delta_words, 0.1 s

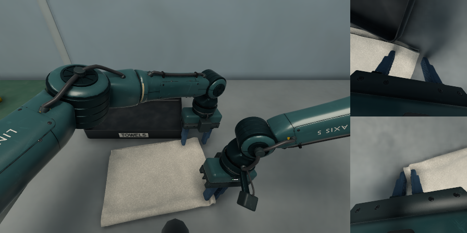R 93 438 210, -26 96 -6, -94 -27 -19, 13. L 63 429 387, -14 99 -5, 97 15 19, 62. Base. Head 0 40. Camera 1254, 0 64 77, 100 0 0

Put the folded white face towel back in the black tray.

R down 3 tipaway 0 close 4 L left 4 down 1 tipaway 1 tipright 1 B500500500
